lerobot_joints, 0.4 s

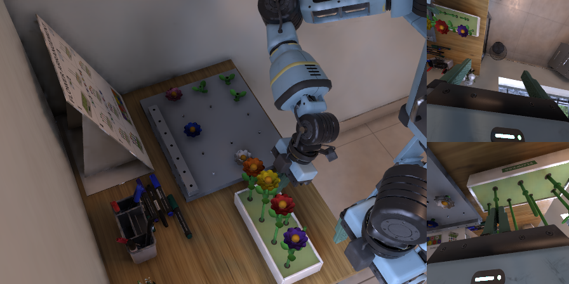R joints 82 36 -102 115 43 -75 90, 426 -133 130, 39 0 -92, 0 100 0, 6. L joints 119 35 -90 83 -75 103 -130, 501 208 466, 0 0 -100, 0 100 0, 110. Torso joints 508. Base. Camera 812 362 1178, -24 -53 -81, -91 41 -1
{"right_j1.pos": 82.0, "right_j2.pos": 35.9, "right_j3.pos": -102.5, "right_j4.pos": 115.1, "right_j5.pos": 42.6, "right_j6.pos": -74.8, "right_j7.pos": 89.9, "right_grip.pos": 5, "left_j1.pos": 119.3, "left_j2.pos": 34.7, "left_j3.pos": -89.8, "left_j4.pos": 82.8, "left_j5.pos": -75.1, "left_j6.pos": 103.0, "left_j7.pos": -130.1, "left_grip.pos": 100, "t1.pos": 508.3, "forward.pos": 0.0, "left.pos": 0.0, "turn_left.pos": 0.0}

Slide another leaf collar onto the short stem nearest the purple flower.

{"right_j1.pos": 82.8, "right_j2.pos": 35.7, "right_j3.pos": -103.3, "right_j4.pos": 115.6, "right_j5.pos": 43.1, "right_j6.pos": -75.1, "right_j7.pos": 90.5, "right_grip.pos": 26, "left_j1.pos": 119.1, "left_j2.pos": 34.7, "left_j3.pos": -89.9, "left_j4.pos": 82.7, "left_j5.pos": -75.2, "left_j6.pos": 102.9, "left_j7.pos": -130.1, "left_grip.pos": 100, "t1.pos": 509.0, "forward.pos": -0.2, "left.pos": -0.2, "turn_left.pos": 0.0}
